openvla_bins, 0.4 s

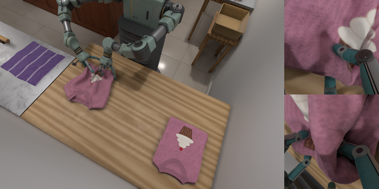R -375 -198 1160, 52 71 48, -27 -40 88, 123, tips 0 -104 134, 1 0 141, -89 51 136. L -293 -162 1147, -31 74 59, -65 29 -70, 59, tips 0 10 148, 79 -46 142, -7 -8 147. Base. Camera 1003, 7 -45 -89

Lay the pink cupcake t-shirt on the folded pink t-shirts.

127 118 105 124 136 117 220 128 128 128 128 128 128 128 128 128 128 127 116 129 127 126 79 128 128 128 128 128 128 128 128 128 128 128 128
